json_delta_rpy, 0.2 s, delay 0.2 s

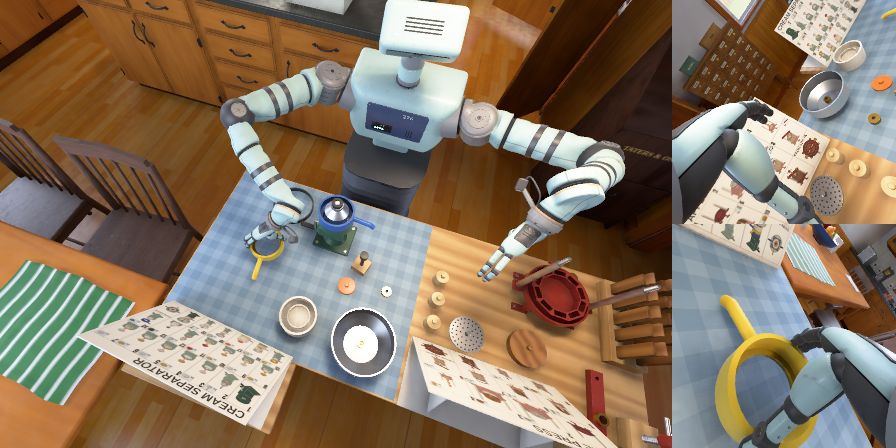R 551 -283 55, 0 0 -100, 50 -87 0, 81, tips 12 -22 97, 18 96 99, 4 96 103. L 501 326 340, 0 0 -100, -91 41 0, 81, tips 13 30 90, 18 -108 91, 4 -109 93. Base. Camera 870 44 970, -45 -13 -88, -33 94 3

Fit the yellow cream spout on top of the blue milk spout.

{"right": {"position": {"x": 0.1, "y": -2.9, "z": -1.1}, "rotation": {"roll": 0.2, "pitch": 0.0, "yaw": 0.0}, "index": {"index_x": 0.4, "index_y": -1.6, "index_z": 0.5}, "middle": {"middle_x": -0.3, "middle_y": -1.4, "middle_z": 0.3}}, "left": {"position": {"x": -0.1, "y": -3.9, "z": 1.2}, "rotation": {"roll": 0.2, "pitch": 0.0, "yaw": 0.0}}, "base": {"forward": -1.5, "left": -44.5, "turn_left": -0.1}}
